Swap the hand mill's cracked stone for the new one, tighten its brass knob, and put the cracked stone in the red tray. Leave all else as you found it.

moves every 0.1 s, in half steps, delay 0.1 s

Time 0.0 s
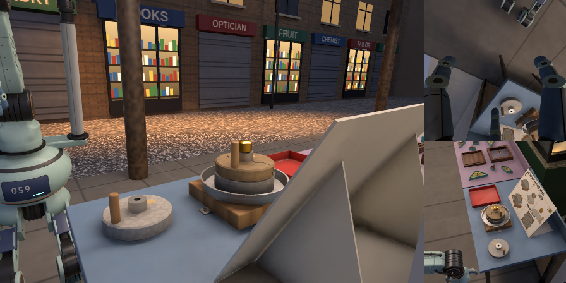C513 R379514384500600500583500556142t500418647i571541647m429541647e337439460

hold
B502501501
B506504505
B513509510
B520514515
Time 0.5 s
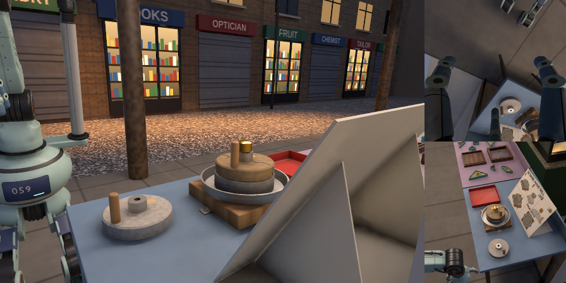C513 R381514384500600500582500557142t500418647i571541647m429541647e338439459

B526519520
B531523525
B536526529
B541529532
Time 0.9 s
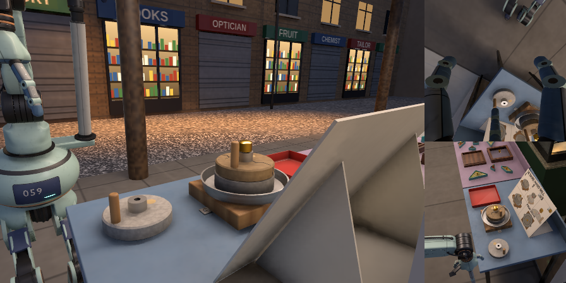C513 R401514383500600500579500562142t500418647i571541647m429541647e352439456

B545533535
B548535538
B551537541
B552538541
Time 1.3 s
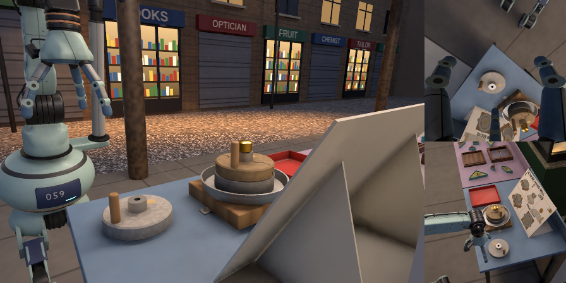C513 R435514384500600500571501570142t500418647i571541647m429541647e377439451

B553540542
B554540543
B553539542
B552539542
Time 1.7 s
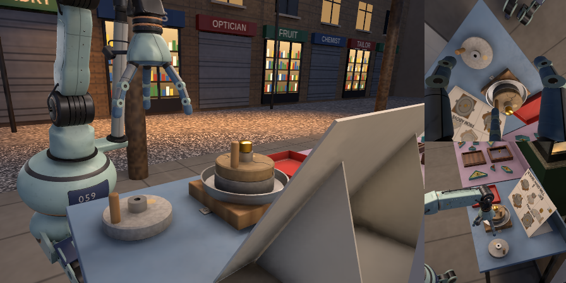C513 R475515390499600500562501579142t500418647i571541647m429541647e408439449

B551538541
B548535538
B544532535
B539529532
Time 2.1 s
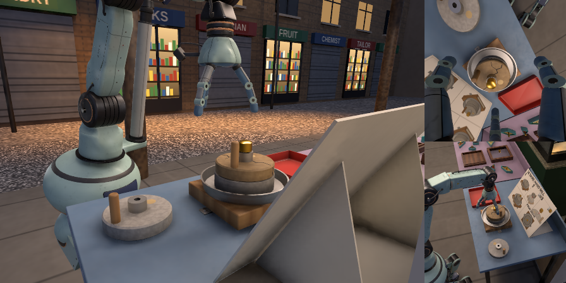C513 R511515400499600500552501586142t500418647i571541647m429541647e437439451

B536526528
B531522524
B525517520
B519513515
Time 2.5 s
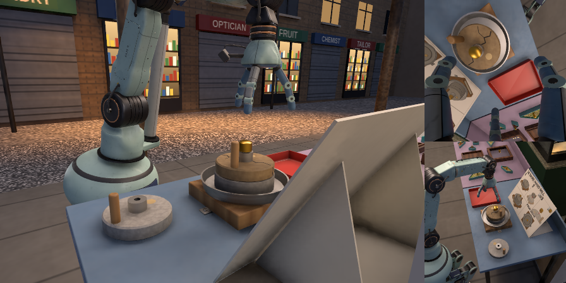C513 R534515410499600500544501590142t500418647i571541647m429541647e458439454

B513509510
B507505505
hold
hold
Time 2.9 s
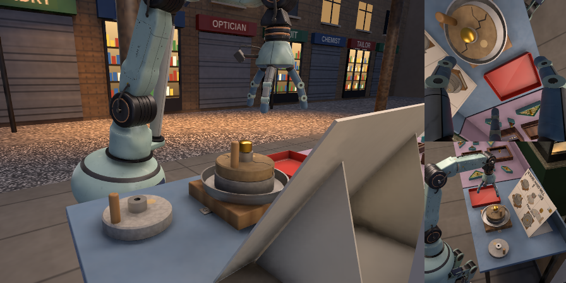C513 R541515413500600500542501591142t500418647i571541647m429541647e466439456

hold
hold
R500500500500504500500t500501500i499500500m501500500
R498500496500526500500t500512500i490494500m510494500
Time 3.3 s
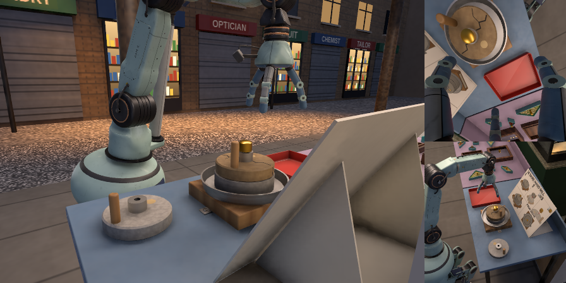C513 R541514413500600500542500591142t500418647i571541647m429541647e466439456

R494500495500554500500
R491502491500580500500t500511500i491495500m509495500
R489502489500596500500t500507499i491495499m509495499
R487502485500604500500t500506500i491495500m509495500
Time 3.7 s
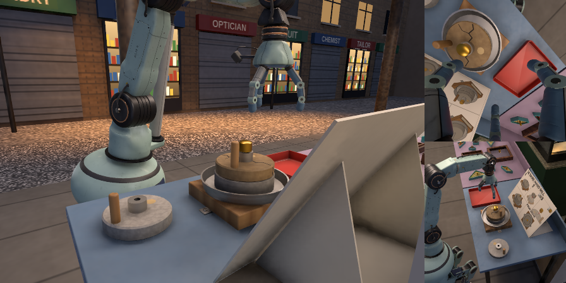C513 R539515411500600500579500562123t500431647i560535647m440535647e465439456

R485502485500606500500t500505500i491495500m509495500
R485504485500606500500t500506500i490494500m510494500
R485504485500604500500t500507500i490494500m510494500
R485504483500606500500t500508500i490494500m510494500
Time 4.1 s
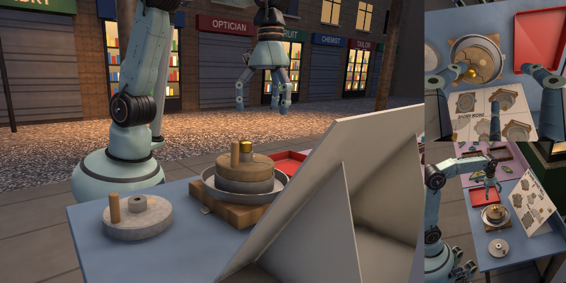C513 R536515408500600500599500487101t500438647i549528647m451528647e464438456

R485502483500606500500t500508500i490494500m510494500
R485502485500604500500t500508500i490494500m510494500
R483502485500606500500t500508500i490494500m510494500
R483502485500606500500t500508500i495498500m505497500
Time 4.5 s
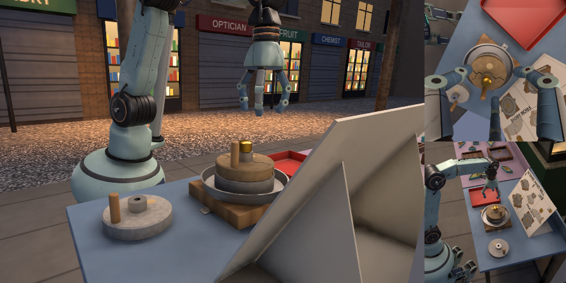C513 R533516405500600500560500420076t500448647i537521647m463521647e464438455

R485504485500606500500t500511500i495497500m505497500
R485504483500606500500t500512500
R485504483500604500500t500504499i493496498m507496498
R485504485500604500500t500517495i476486490m524486490
